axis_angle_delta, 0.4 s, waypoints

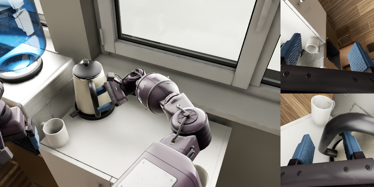R 790 -348 146, 1 94 -34, 93 12 36, 58. L 531 -106 325, 0 0 -100, 0 100 0, 94. Camera 96 -298 833, 69 -22 -69, -32 -95 -2

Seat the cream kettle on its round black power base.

right position: -1.7 -5.5 3.8
left position: 0.0 0.0 0.1; rotation: 0.10 -0.99 -0.06 0.1
